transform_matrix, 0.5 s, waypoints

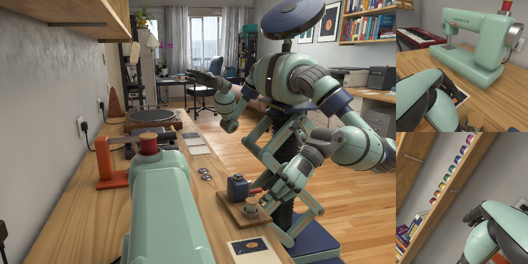R 442 2 353, 32 94 12, 91 -34 25, 96, tips 15 -12 123, 21 106 124, 4 106 125, -13 107 122. L 395 550 91, 57 -35 -74, -53 -85 -1, 31, tips 15 -15 124, 15 -78 126, 7 -44 74, -10 -40 66. Camera 677 1074 445, -19 -93 -30, -98 20 -2
right matrix: -0.272 0.908 0.317 0.442 -0.030 -0.337 0.941 0.002 0.962 0.247 0.119 0.353; gripper: 0.096; thumb: 0.015 -0.012 0.123; index: 0.021 0.106 0.124; middle: 0.004 0.106 0.125; ring: -0.013 0.107 0.122
left matrix: 0.627 -0.528 0.572 0.395 -0.399 -0.849 -0.346 0.550 0.669 -0.011 -0.743 0.091; gripper: 0.031; thumb: 0.015 -0.015 0.124; index: 0.015 -0.078 0.126; middle: 0.007 -0.044 0.074; ring: -0.010 -0.040 0.066

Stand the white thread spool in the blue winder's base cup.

right matrix: -0.273 0.908 0.317 0.443 -0.029 -0.337 0.941 0.002 0.962 0.247 0.119 0.353
left matrix: 0.626 -0.530 0.571 0.367 -0.400 -0.848 -0.348 0.567 0.669 -0.010 -0.743 0.131; thumb: 0.015 -0.014 0.124; middle: 0.007 -0.043 0.073
